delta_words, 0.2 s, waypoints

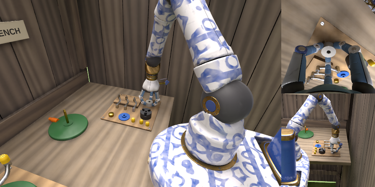R 66 480 696, 0 100 0, -25 0 -97, 34, tips 0 -22 146, 21 12 146, -25 14 146. Base. Camera 506, 2 52 85, 100 -3 0

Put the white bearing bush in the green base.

R left 26 up 31 near 12 tipaway 0 close 14t500510496i488493494m513493495 B500500500
